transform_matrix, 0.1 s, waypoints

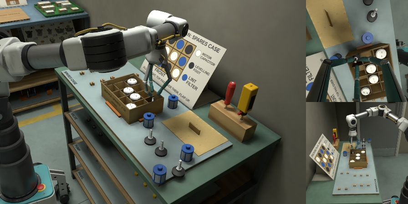R 588 -231 117, 0 0 -100, -80 61 0, 23, tips 0 -18 200, 15 9 199, -16 9 200. Base. Camera 112 -1102 764, 39 72 -57, 90 -44 7
matrix: -0.606 -0.795 -0.001 0.588 -0.795 0.606 0.005 -0.231 -0.003 0.003 -1.000 0.117; gripper: 0.023; thumb: 0.000 -0.018 0.200; index: 0.015 0.009 0.199; middle: -0.016 0.009 0.200
base: 0.000 0.000 0.000

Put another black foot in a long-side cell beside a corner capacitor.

matrix: -0.482 -0.876 -0.002 0.563 -0.876 0.482 0.005 -0.279 -0.004 0.004 -1.000 0.124; gripper: 0.024; thumb: 0.000 -0.018 0.199; index: 0.016 0.009 0.199
base: 0.000 -0.001 0.000
